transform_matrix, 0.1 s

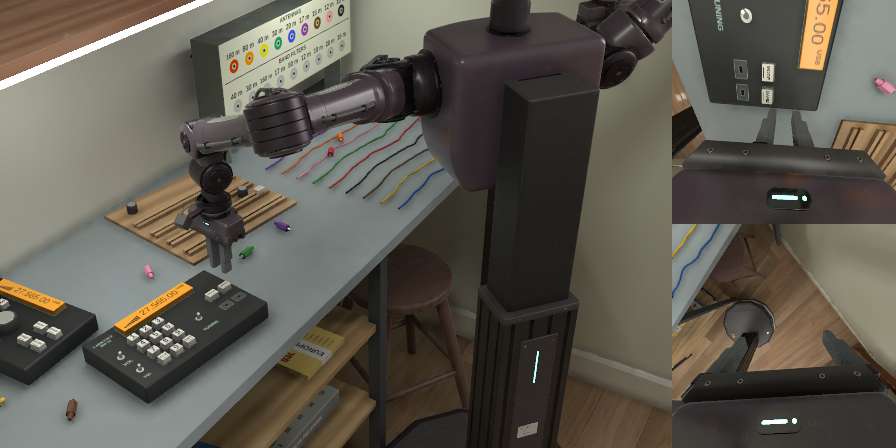R 325 -394 329, 0 0 -100, 0 -100 0, 110. L 149 550 82, 0 1 -100, 84 54 0, 22. Base. Camera -1244 736 1038, 81 -25 -53, -31 -95 -3
right matrix: 1.000 0.000 -0.002 0.325 0.000 -1.000 0.001 -0.394 -0.002 -0.001 -1.000 0.329; gripper: 0.110
left matrix: -0.539 0.842 -0.001 0.149 0.842 0.539 0.008 0.550 0.007 0.003 -1.000 0.082; gripper: 0.022
base: 0.000 0.000 0.000

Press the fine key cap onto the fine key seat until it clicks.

right matrix: 1.000 0.000 -0.002 0.326 0.000 -1.000 0.001 -0.394 -0.002 -0.001 -1.000 0.329
left matrix: -0.538 0.843 -0.001 0.204 0.843 0.538 0.008 0.546 0.007 0.003 -1.000 0.084; gripper: 0.023
